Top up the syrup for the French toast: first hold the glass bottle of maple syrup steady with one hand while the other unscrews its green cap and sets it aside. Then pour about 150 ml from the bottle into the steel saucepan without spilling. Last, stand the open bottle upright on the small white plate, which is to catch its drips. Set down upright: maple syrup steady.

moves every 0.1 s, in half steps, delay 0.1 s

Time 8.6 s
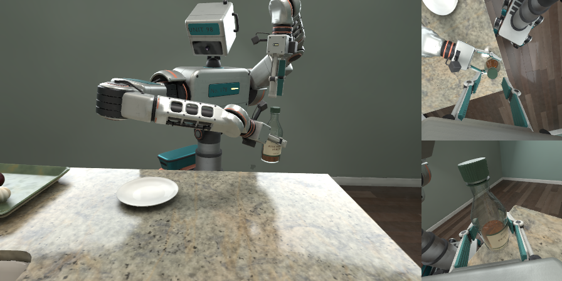C518 R559571482564542564570501429069e434529433 L558525480500600500552500585057e587487554

L503548501
L503554501500500500497
R500496500 L504554503
L501548502
L501532502
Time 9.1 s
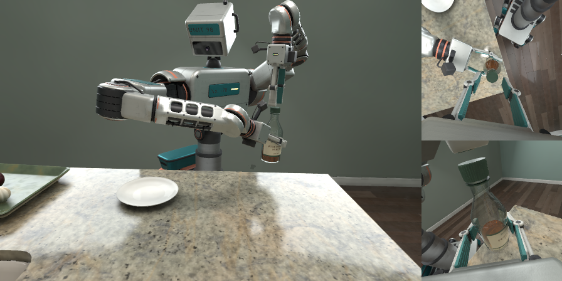C518 R559571482564542564570500429069e434529433 L558534480500600500552500585054e593494553

hold
hold
L500502500500500500460
L500502500500500500460
L500502500500500500460
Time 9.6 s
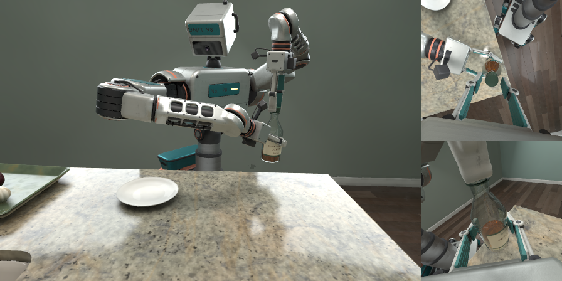C518 R559570482564542564570500429069e434529433 L558537480500600500552500585032e594495553

L500500500
hold
hold
hold
hold
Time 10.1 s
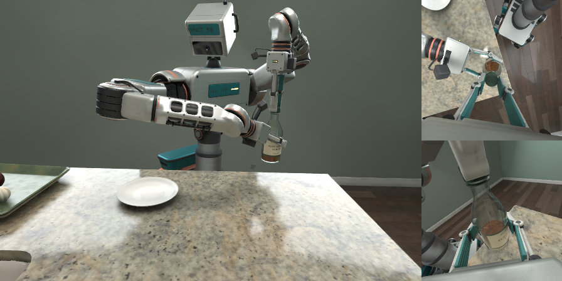C518 R559570482564542564570501429069e434529433 L558537480500600500552500585032e594495553

L500500500500480500500
L500500500500458500500
L500500500500426500500
L500500500500402500500e505518493
L500500500500384500500
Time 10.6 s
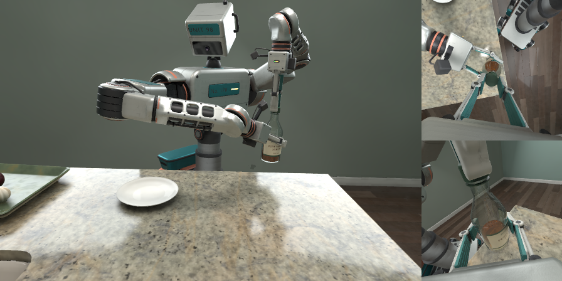C518 R559570482563542565571501430069e435529433 L558537480500600500531500595032e594496553

L500500500500374500500
L500500500500368500500
L500500500500366500500
L501500502500364500500e504522491
L501498502500364500500
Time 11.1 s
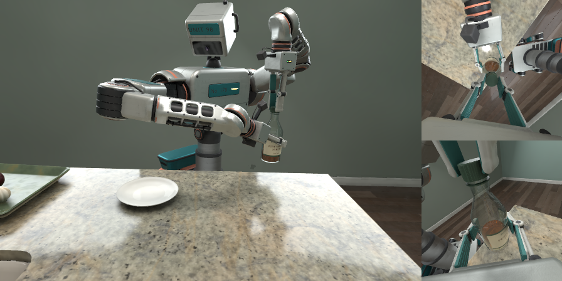C518 R559571482564542564570500429069e434529433 L558537480500600500446500584032e595499551

L500500500500364500500e502514495
L498500501500364500500
L498500501500364500500e499498498
L498498501500364500500
L498498501500364500500e497494499
